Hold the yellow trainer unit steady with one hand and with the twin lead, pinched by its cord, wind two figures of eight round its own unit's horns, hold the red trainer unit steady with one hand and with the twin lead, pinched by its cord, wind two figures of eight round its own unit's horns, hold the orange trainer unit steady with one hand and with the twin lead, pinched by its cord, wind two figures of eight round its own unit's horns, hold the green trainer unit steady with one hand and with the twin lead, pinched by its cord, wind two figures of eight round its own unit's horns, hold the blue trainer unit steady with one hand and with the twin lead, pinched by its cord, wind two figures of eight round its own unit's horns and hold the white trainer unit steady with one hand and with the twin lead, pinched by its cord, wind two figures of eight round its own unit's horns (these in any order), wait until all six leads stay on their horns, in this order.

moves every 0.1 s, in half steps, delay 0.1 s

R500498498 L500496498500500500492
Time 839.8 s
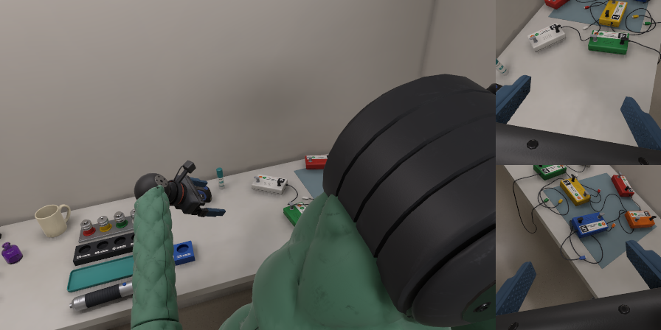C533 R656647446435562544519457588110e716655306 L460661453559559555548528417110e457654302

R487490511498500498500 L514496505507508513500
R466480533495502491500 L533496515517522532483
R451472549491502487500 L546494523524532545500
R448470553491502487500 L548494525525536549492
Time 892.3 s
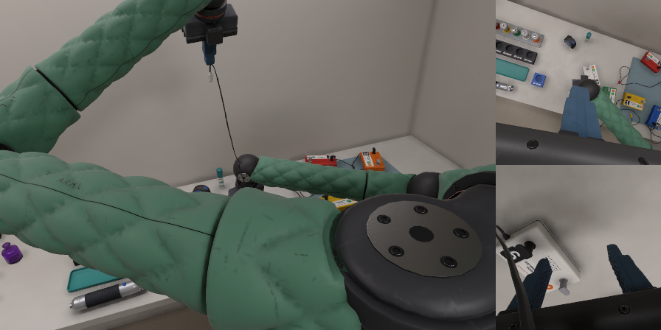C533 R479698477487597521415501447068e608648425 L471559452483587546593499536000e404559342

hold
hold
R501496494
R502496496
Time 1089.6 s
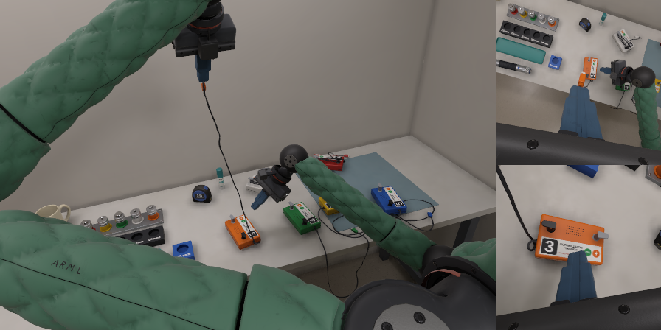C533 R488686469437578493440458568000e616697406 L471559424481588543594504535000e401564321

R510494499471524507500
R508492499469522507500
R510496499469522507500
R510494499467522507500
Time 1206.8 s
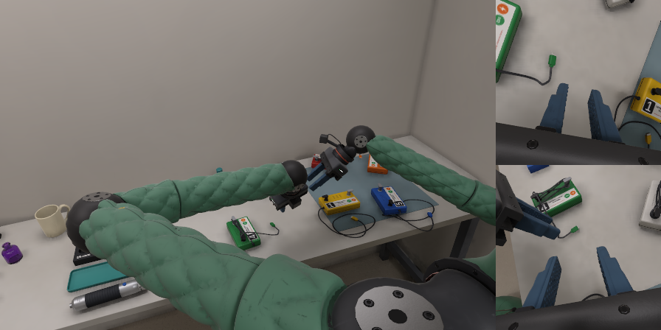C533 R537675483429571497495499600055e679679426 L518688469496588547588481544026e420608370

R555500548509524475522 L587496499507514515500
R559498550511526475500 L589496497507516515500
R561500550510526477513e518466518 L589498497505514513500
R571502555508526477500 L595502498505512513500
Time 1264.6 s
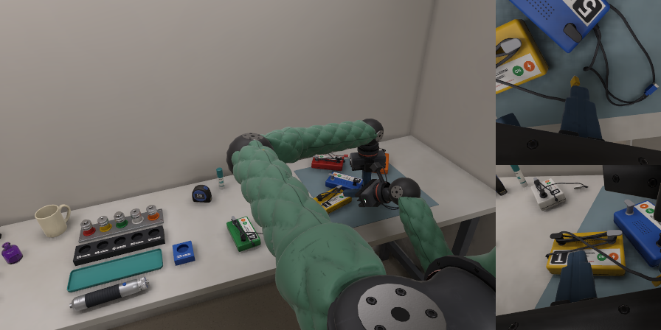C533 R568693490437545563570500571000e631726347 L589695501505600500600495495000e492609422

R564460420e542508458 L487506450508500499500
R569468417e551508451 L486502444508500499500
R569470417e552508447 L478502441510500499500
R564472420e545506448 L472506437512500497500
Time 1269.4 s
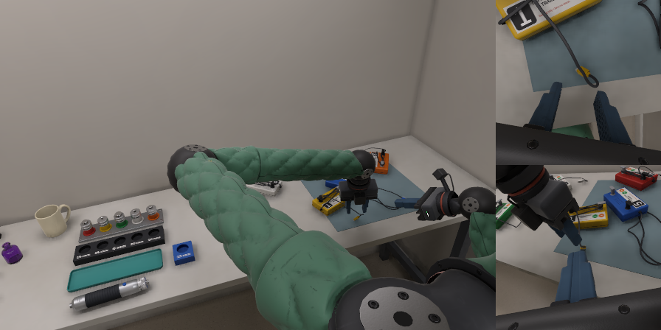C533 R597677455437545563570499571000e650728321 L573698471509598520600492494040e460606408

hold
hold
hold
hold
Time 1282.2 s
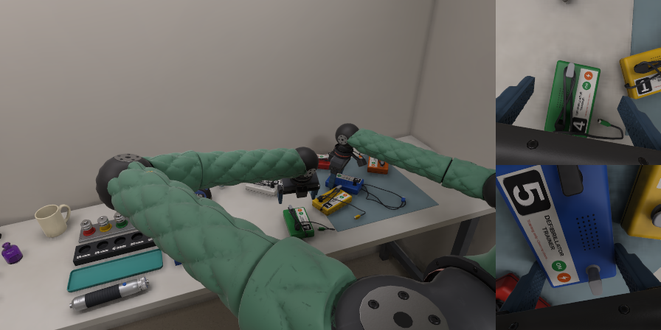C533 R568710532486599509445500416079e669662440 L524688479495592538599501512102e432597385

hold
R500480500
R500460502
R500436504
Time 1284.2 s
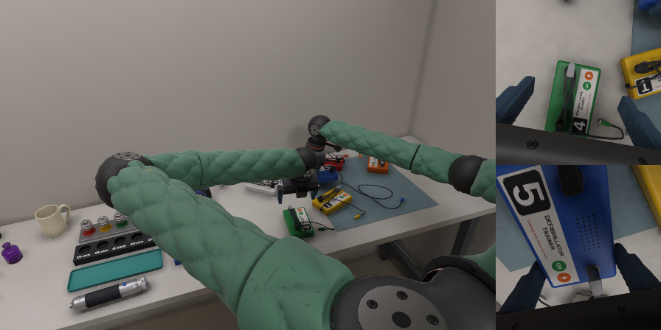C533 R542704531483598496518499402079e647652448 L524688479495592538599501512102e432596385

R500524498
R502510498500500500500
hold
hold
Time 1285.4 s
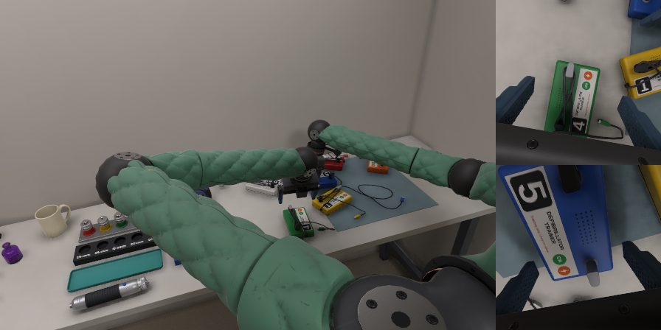C533 R542705531483598497518500402102e647654447 L525688479495592538599500511102e432596386

R536400504493520491500 L562492506500514500473
R552420507491528489500e502458518 L583492511500518500500
R557432508489532487500 L595490514500520500486
R561444508489534487500 L601490512500522500500
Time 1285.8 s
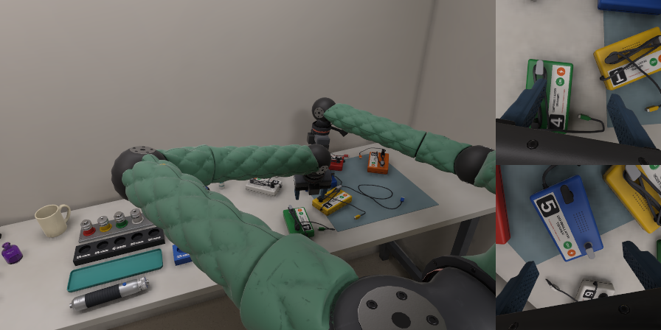C533 R550686532489599494502494400102e651646451 L538687481500592539600500501064e438596391

R558442506491534485500 L601490512500524500485e565504555
R558446506491534485500 L599490512500522500500e567502553
R558442506493534485500 L601488512502522500487
R557446508495534485500e503460512 L601492510502524500500
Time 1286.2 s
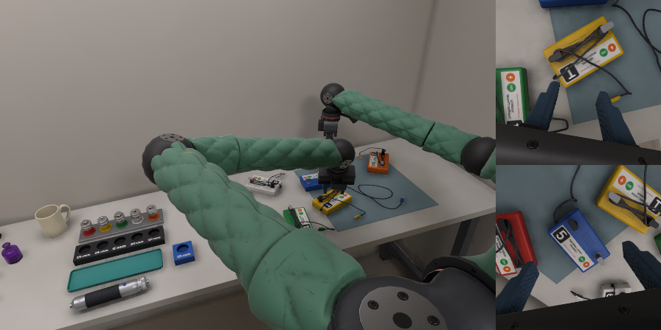C533 R561676534496599490480489403102e655640453 L556686484505592538599501486045e450595402

R555456510497534486500e511450515 L599498510502524500494
R554468518501534490500e515460512 L601502510504522498500
R556482526507536493500 L605510511506522497500
R551498529510534497500 L599518512507520495500
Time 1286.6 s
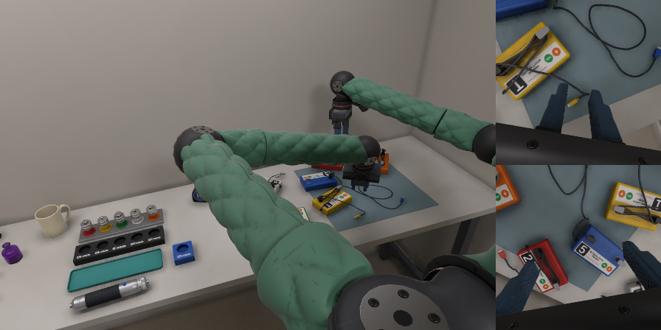C533 R575667537502599489452491413102e662632455 L581686486512592538595501468026e465596411

R547506533514534501500 L599522510507518495500
R549514535518534504500 L600526508509518495500
R547516535518532504500 L597524510509520495500
R547516535516532506500 L596526508509520495500e576534526
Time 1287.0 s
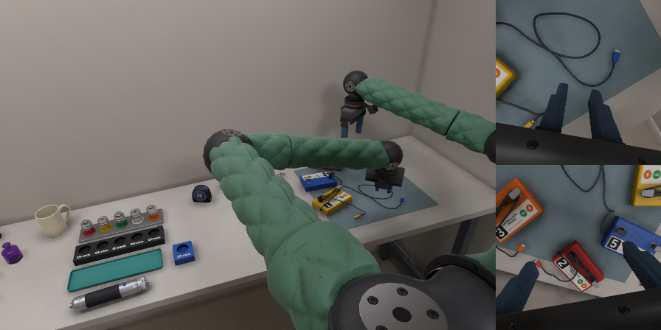C533 R586670545500600499431499427102e670634453 L603692489520589540589500455026e479603418

R543514535516532506500 L594524508509518495500e578532524
R528506521510520503500 L558512504506510497500e549528513
L518502500
R494496497502500500500
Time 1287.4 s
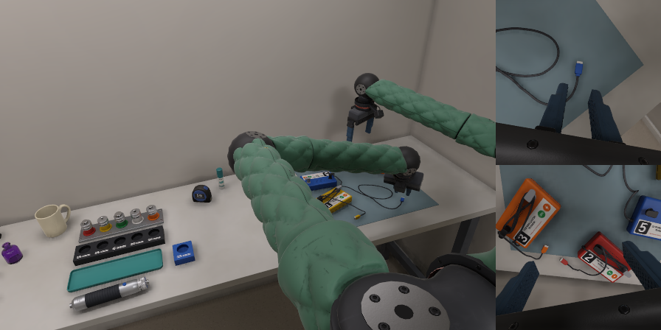C533 R593673551497600507420502441102e676636451 L618696491527587542584500446026e492608422

hold
hold
R502496496
hold
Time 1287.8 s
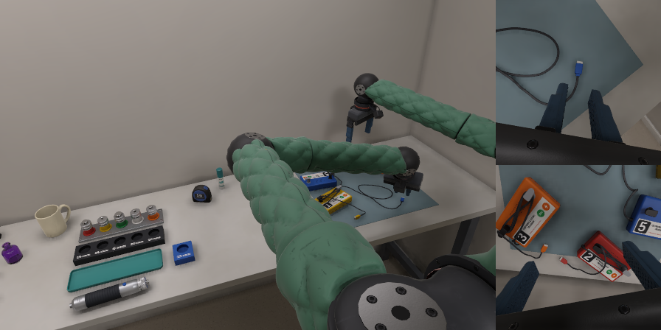C533 R593672551497600508420503441102e676636451 L618696491527587542584500446026e492608422

hold
L496496496
hold
hold
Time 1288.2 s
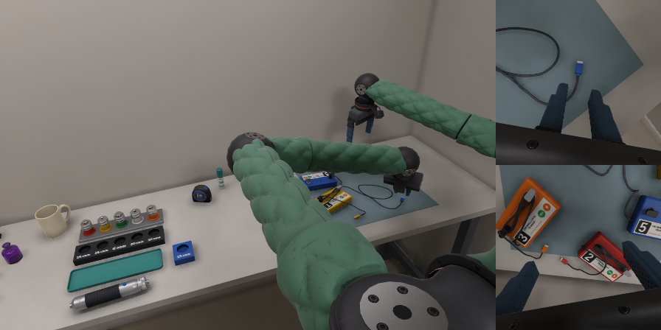C533 R593672551497600508420502440102e677636451 L618696491527587542584500446026e492608422

hold
hold
L507530507502500500500
L513562515502498500500
L511570513
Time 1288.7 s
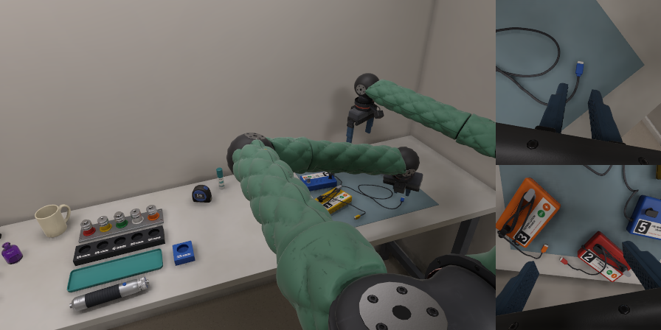C533 R593672551497600508420502440102e677636451 L618698491527586542584500446026e493610422

L505552509
L500536502
L498524498
R498496496 L498510496
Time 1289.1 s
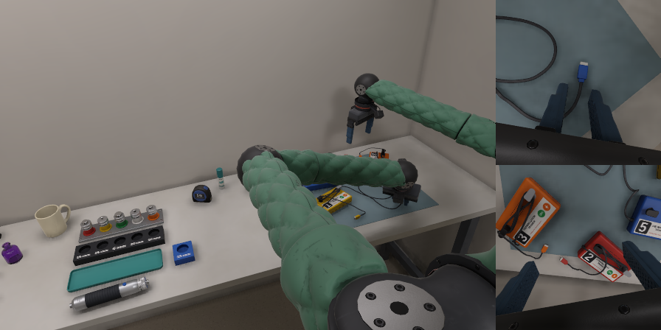C533 R593673551497600508420502440102e677636451 L620711494526587543585500447026e497618422

hold
L500500496500500500474
hold
hold
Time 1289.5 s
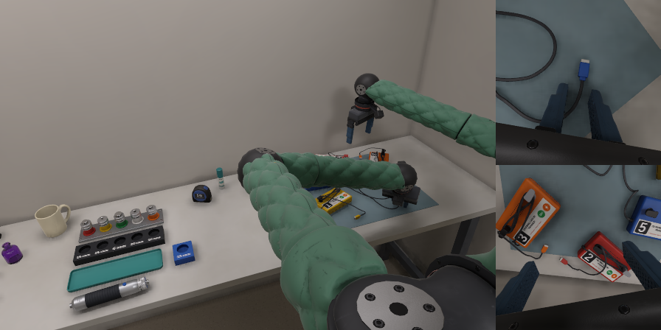C533 R593673551497600508420502440102e677636451 L620712494527586543585500447026e497619421

hold
L498500500
hold
L498486500
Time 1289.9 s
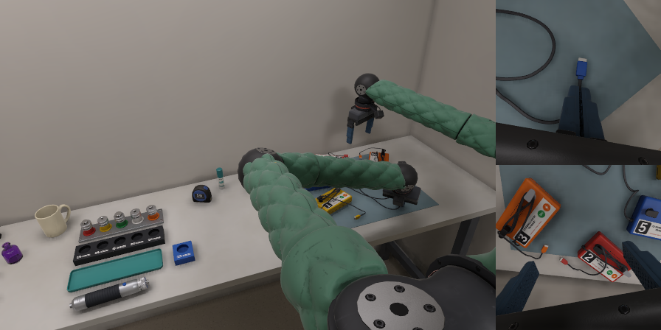C533 R593673551497600508420502440102e677636451 L620712493527586543585500447001e497619421

L498462500
L500430500
L498408498500498500500
L492394501500496500500
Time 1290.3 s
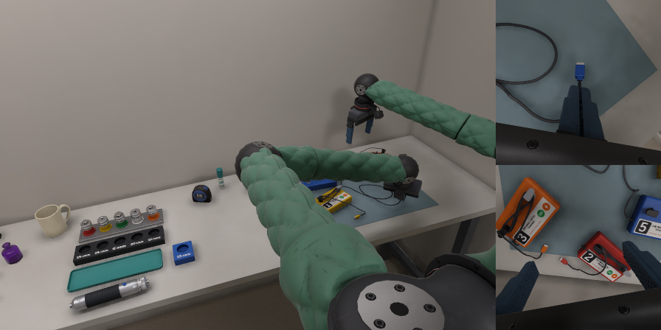C533 R593673551497600508420502440102e677636451 L620703494527586543585500447001e496615422

L487388507500492498500
R498496498 L482390514498488498500e494442503
L482386516498486500500
L480388518498486500500
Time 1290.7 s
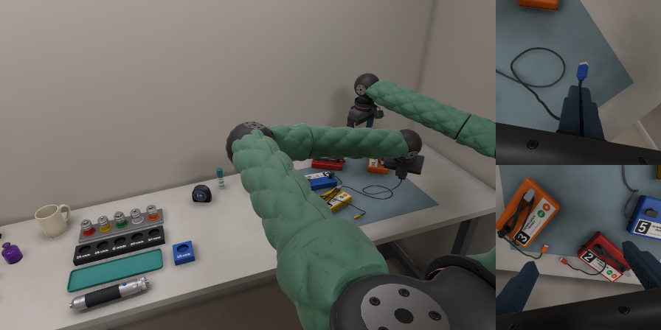C533 R593673551497600508420502440102e677636451 L618683496525586544588499452001e492602422

L480388516498486500500
L478388516500486500500
L478386516500486500500
L478390514498486498500e502454498
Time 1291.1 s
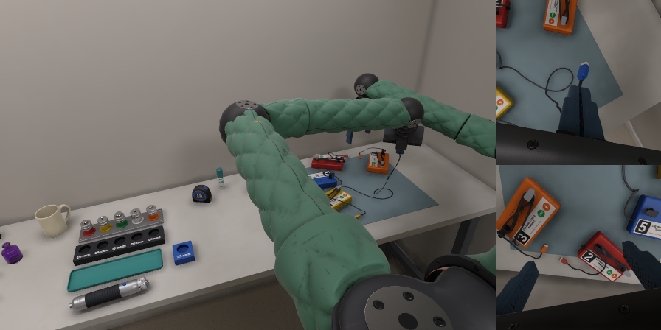C533 R593673551497600508420502440102e677636451 L614660500521587546592499461001e490588422

L480388514498486498500e502450496
L477388510500484498500e504450496
L476390504498484498500
L472390499498484498500
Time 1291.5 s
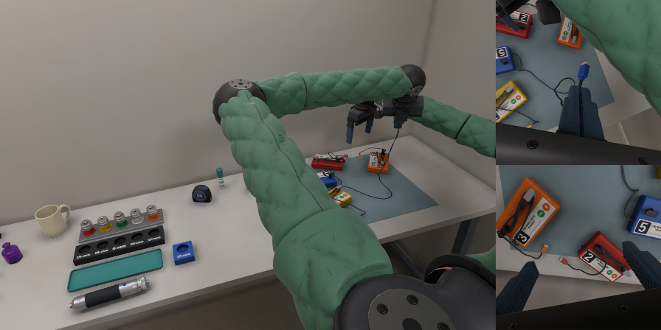C533 R593673551497600508420502440102e677636451 L609635503516587547596497473001e488575420

L470386497498484498500
L470388495498482496500e497456490
L472392495498482496500e501456490
L470388495498482496500e499456488
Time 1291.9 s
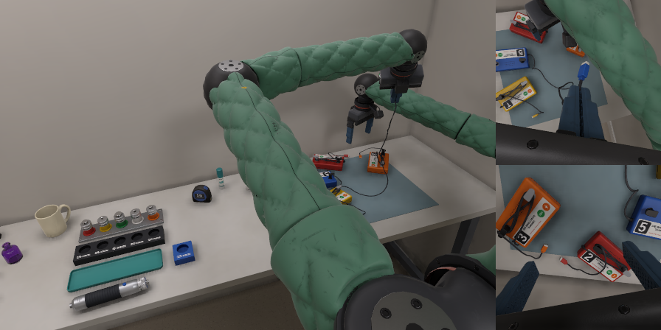C533 R593673551497600508420502440102e677636451 L604615504513587547598495483001e485564417

L470392495498484498500e503462490
L470394495498484498500e503460488
L477406494498486498500
L479414494500488498500
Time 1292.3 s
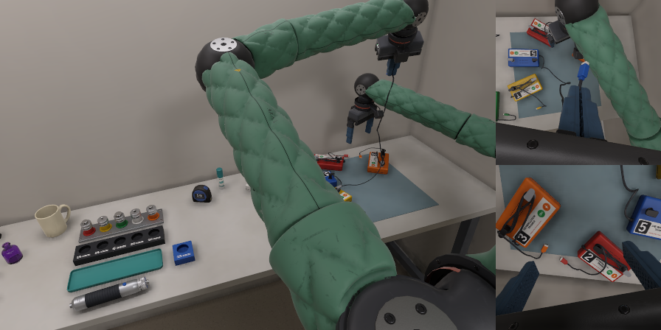C533 R593673551497600508420502440102e677636451 L597590503509588547600492497001e484552413

L481426494500490498500
L484446494500492498500
L492474497
L496492498500498500500
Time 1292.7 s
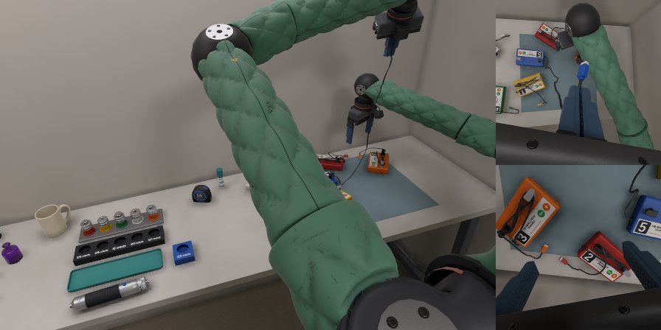C533 R593672551497600508420502440102e677636451 L594577503507588548599490503001e483545410

hold
hold
hold
hold
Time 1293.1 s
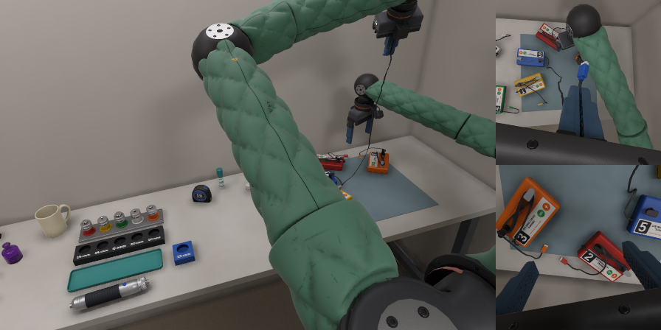C533 R593673551497600508420502440102e677636451 L594577503507588548599490504001e483545410

L499494494
hold
hold
hold
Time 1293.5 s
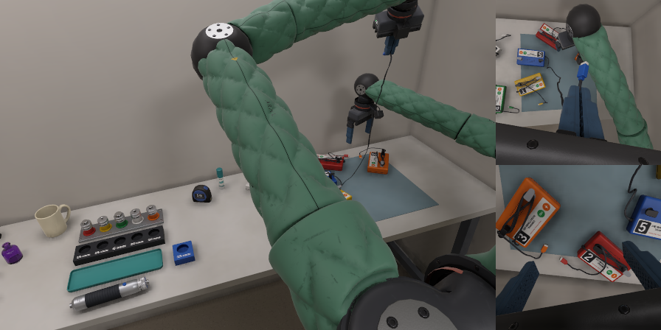C533 R593673551497600508420502440102e677636451 L594577502507588548599490504001e483545410

hold
hold
hold
hold
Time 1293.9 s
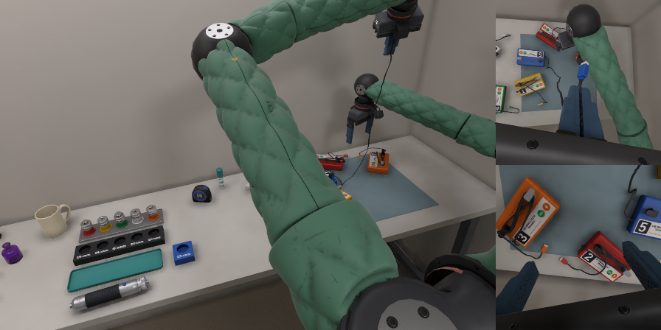C533 R593673551497600508420502440102e677636451 L594577503507588548599490504001e483545410

R498498496500486502500 L468488477500496500500e481506494
R496502496497472506500 L438480459500494500500e450498477
R495502493497464508500 L421476450500494498500e437498469
R491502493499464508500 L423478448500492498500
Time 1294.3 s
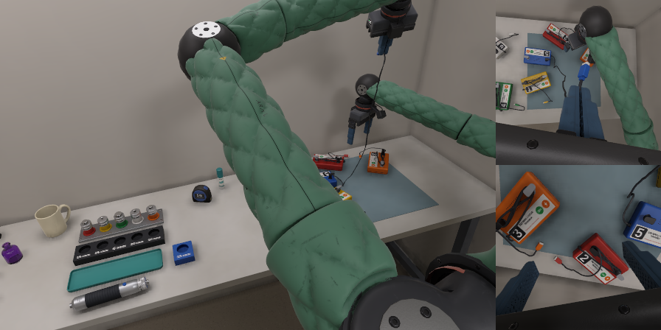C533 R593673551494600506428500431102e677636451 L586575498505587548599490507001e477543407

R487506491499464508500 L431482451500492500500
R477510488499464508500 L438486457498494500500
R464512482499464508500 L446492462498494500500
R450514479501466510500 L450496463500494500500e464506478
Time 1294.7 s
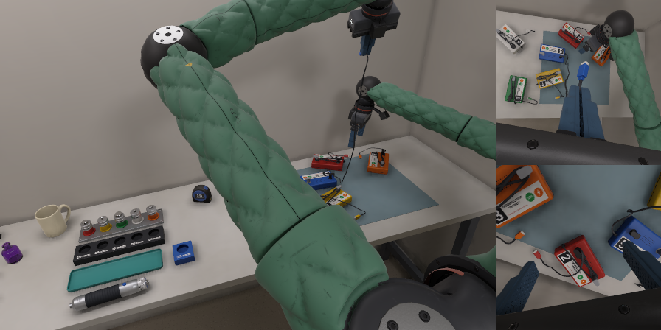C533 R590675549487599503447496416102e677638450 L573572489504587548599490511001e464542399

R440516474501464510500 L450496461500494500500
R441518472501464510500e457512504 L450496461500494500500
R439518472503466510500e457510504 L459496468498494500500
R437522471505466511500 L470496475
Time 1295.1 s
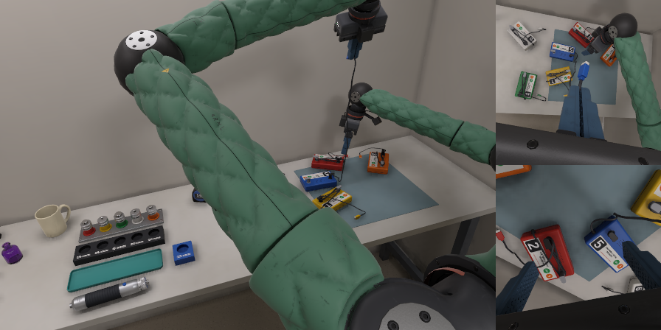C533 R577680545479598499473494404102e673640450 L562572482502587549598489516001e454542392

R431526467505464511500 L484498484500498500500
R429528465503464510500
R431526465505466511500 L498498498
R433526467505468511500
